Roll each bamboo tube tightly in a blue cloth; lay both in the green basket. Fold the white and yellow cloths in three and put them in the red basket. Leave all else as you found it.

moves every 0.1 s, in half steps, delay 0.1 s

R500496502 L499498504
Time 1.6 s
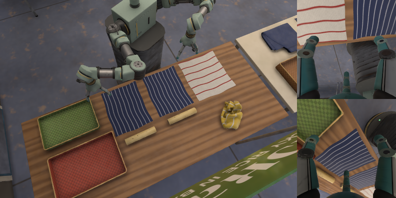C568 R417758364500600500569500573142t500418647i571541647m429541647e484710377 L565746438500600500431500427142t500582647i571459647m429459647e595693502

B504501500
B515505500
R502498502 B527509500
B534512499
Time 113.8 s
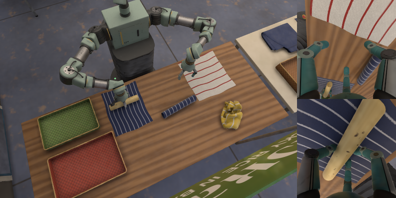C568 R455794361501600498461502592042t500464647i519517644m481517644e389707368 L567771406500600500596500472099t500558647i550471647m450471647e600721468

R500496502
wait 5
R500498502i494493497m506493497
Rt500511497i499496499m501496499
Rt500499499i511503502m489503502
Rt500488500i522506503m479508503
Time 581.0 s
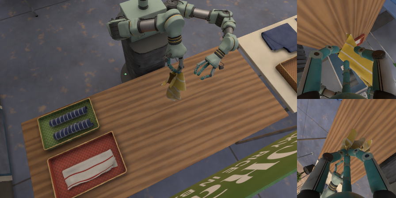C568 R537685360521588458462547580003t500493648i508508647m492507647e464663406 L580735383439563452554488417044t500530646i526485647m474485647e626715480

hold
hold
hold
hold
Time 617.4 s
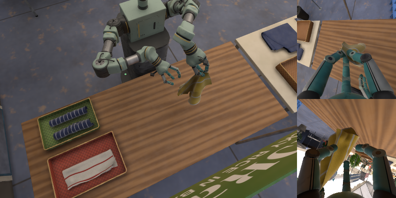C568 R542743380571557459550500587053t500465647i530517647m470517646e434707380 L571693362556577469451500413000t500509648i504495649m494495648e553664448

hold
hold
hold
hold
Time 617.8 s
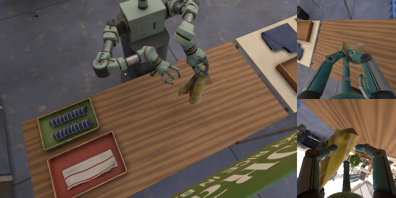C568 R542743380571557459550500587053t500465647i530517647m470517646e434707380 L571693362556577469451500413000t500509648i504495649m494495648e553664448

hold
hold
hold
hold
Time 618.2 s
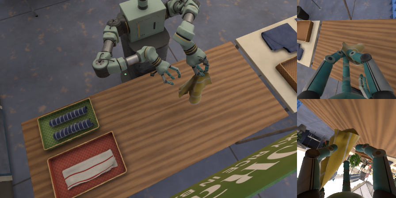C568 R542743380571557459550500587053t500465647i530517647m470517646e434707380 L571693362556577469451500413000t500509648i504495649m494495648e553664448

hold
hold
hold
hold
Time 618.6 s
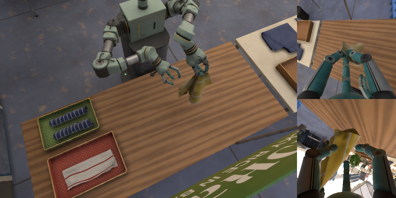C568 R542743380571557459550500587053t500465647i530517647m470517646e434707380 L571693362556577469451500413000t500509648i504495649m494495648e553664448

hold
hold
hold
hold
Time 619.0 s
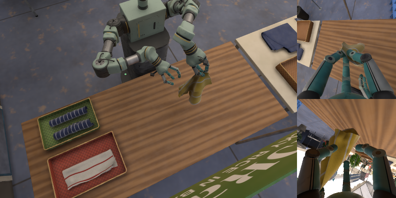C568 R542743380571557459550500587053t500465647i530517647m470517646e434707380 L571693362556577469451500413000t500509648i504495649m494495648e553664448

hold
hold
hold
hold
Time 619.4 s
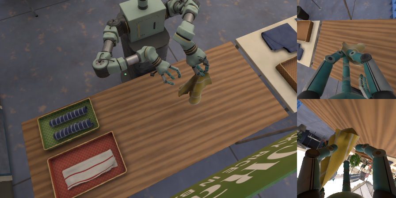C568 R542743380571557459550500587053t500465647i530517647m470517646e434707380 L571693362556577469451500413000t500509648i504495649m494495648e553664448

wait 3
R500498502 L503498507500506500500
L503498507500512500500
R498500502500498500500 L502498509500520500500
L502498509500526500500
R498502502498496500500 L502498509498530500500
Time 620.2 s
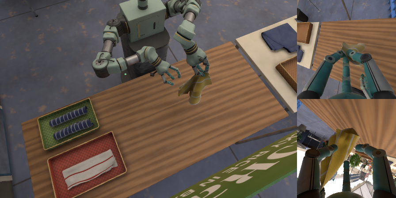C568 R542743379571557460549500587053t500465647i530517647m470517646e434708380 L571693362555577466447501415000t500509648i504495649m494495648e556663449

R498502502498496500500 L502498509498532502500
R496502499 L502498509498534502500
R496502499500496500500 L502498509500536502500
R496502499500496500500 L504498509500536500500
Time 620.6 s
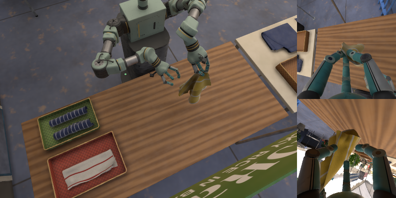C568 R541743379572557460548500588053t500465647i530517647m470517646e433709380 L571693362549576458435500424000t500509648i504494649m494495648e564660454

R498502502500496500500 L502498509500536500500
R498502502500496498500 L502498509500534500500
R498502502 L502496509500536500500
R496502499500496500500 L503498507500536500500
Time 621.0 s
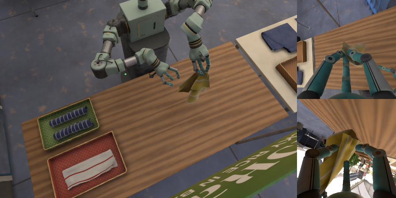C568 R541744379573557462546500589053t500465647i530517647m470517646e431710380 L571693363539576449420500440000t500509648i504494649m494495648e573660459

R496502499500496500500 L503496507500536500500
R496502499500496500500 L503498507500536500500
R496504501500496500500 L503498507500534500500
R496502501 L503498507500536500500
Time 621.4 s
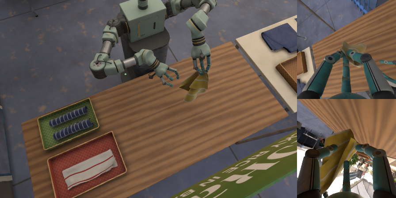C568 R540745378574557464544500590053t500465647i530517647m470517646e429711380 L571693363529577442410500456000t500509648i504494649m494495648e580661462

R496502501498496500500 L503498507500536502500
R496502501 L503496507500536502500
R496502499500496500500 L503498507500536502500
R496502499500496500500 L503498507500534500500
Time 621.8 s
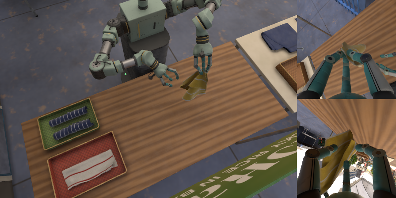C568 R539746378575557465542500591053t500465647i530517647m470517646e428712380 L571693364517577438403500474000t500509648i504494649m494495648e587663465

R496502499500496500500 L503498505500534500500
R496504501 L503496505500534500500
R496502501500496498500 L503496505500536500500
R496502501 L503498507500536500500
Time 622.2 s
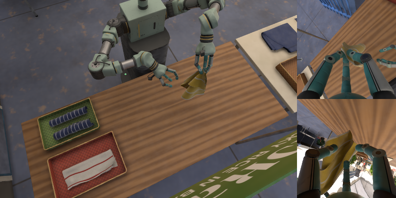C568 R539746378575557466541500591053t500465647i530517647m470517646e427713380 L571693364505577436400500493000t500509648i504494649m494495648e592667466

R496502499500496500500 L503496507498536500500
R496502499500496500500 L503498507498536500500
R496502499498496500500 L501498504500536500500
R496502501498496500500 L503498505500536500500
